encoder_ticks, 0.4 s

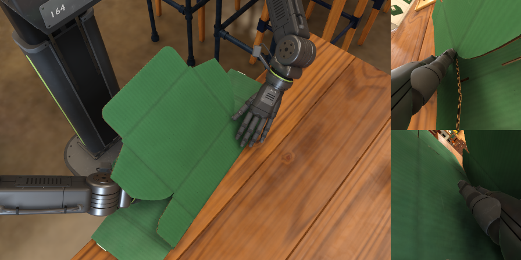R joints 38 50 -78 97 103 -19 -60, 436 -99 755, 13 29 -95, 33 89 32, 20, tips 46 87 62, 23 120 82, 2 121 94, -15 120 84, -34 103 72. L joints 58 46 -83 83 106 -53 -45, 472 157 795, -27 -4 -96, -32 95 5, 25, tips 49 -86 62, 22 -120 82, 4 -129 86, -15 -121 81, -34 -105 70. Torso joints 729. Base. Camera 702 -281 1532, -36 37 -86, 74 67 -2
2484,2621,1165,3152,3219,1828,1367,20,46,87,62,23,120,82,2,121,94,-15,120,84,-34,103,72,2707,2572,1104,2995,3259,1442,1538,25,49,-86,62,22,-120,82,4,-129,86,-15,-121,81,-34,-105,70,729,0,0,2048

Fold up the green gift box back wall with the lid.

2446,2653,1254,3101,3369,1659,1157,19,46,87,62,22,121,81,4,119,95,-15,122,81,-34,103,72,2707,2569,1100,2988,3253,1442,1542,23,36,-87,67,23,-119,84,4,-129,86,-15,-121,81,-34,-105,70,730,0,0,2048
